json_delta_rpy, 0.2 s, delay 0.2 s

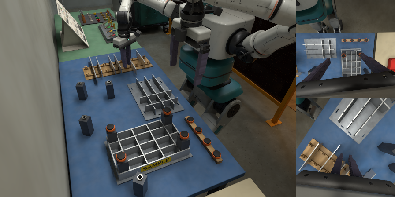R 392 -244 88, 0 1 -100, 92 40 1, 24. L 373 235 299, 0 0 -100, 0 100 0, 128. Base. Camera 777 705 687, -37 -67 -64, -87 48 0

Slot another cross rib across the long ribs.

{"right": {"position": {"x": 2.2, "y": -45.0, "z": -0.7}, "rotation": {"roll": -0.2, "pitch": -0.3, "yaw": -9.7}}}
